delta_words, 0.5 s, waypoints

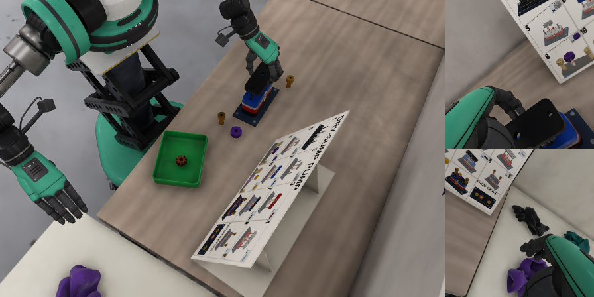R -345 790 351, 0 100 0, 74 0 -67, 96, tips 15 -12 123, 21 106 124, 4 106 125, -13 107 122, -28 104 102. L 124 860 770, 1 100 0, -87 1 50, 49, tips 15 -15 124, 23 -78 125, 6 -78 125, -11 -43 56, -22 -42 51. Base. Camera 997, 1 86 51, 100 -1 0

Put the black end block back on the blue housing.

R right 0t500500500 L left 3 down 4 away 1 tipaway 0 close 15t502477496i499511499m500511498r500500500l500500500
